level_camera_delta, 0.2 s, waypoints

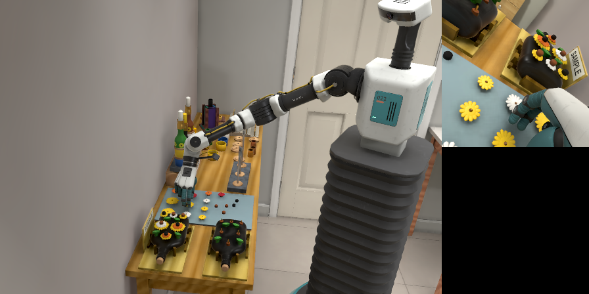R -93 946 1405, 1 100 0, -22 0 -98, 46, tips 15 17 124, 23 77 125, 6 77 125, -10 40 66, -21 39 60. Base. Camera 977, 2 45 89, 100 -4 0

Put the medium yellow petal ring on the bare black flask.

R500502500500500501501t500500500i500500500m500501499r500500499l499500500 B500500500
